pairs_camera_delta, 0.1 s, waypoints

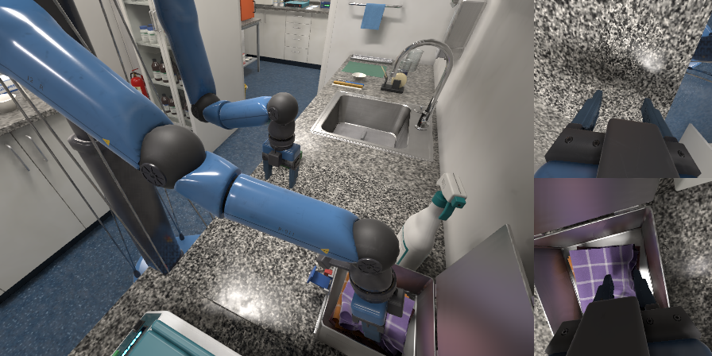R 207 275 471, 27 80 53, -49 59 -64, 37. L 40 1 739, 1 75 66, -87 -32 38, 71. Base. Camera 580, 1 -75 -66

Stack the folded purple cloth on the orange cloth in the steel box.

R: position x=-5 y=-4 z=-10 rotation rx=-0.3 ry=+0.0 rz=+0.1 grip=+10 | L: position x=+0 y=+0 z=+0 rotation rx=-0.1 ry=-0.5 rz=-0.5 | base forward=+0 left=+0 turn_left=+0.0
